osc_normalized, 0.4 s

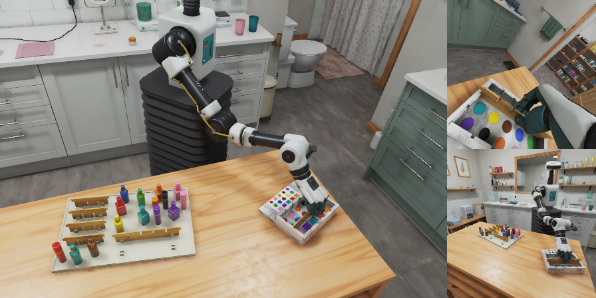R 671 -314 59, 6 -3 -100, 95 -30 7, 0, tips 15 40 124, 24 54 125, 6 54 125, -10 42 56, -22 42 51. Base. Camera 696 -1119 923, -32 69 -64, 88 46 6

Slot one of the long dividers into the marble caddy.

[0.001, -0.002, -0.037, 0.000, 0.000, 0.000, 1.00, 0.000, 0.000, 0.000, 0.000, 0.000, 0.000, 0.000, 0.000, 0.000, 0.000, 0.000, 0.000, 0.000, 0.000, 0.000, 0.000, 0.000, 0.000]
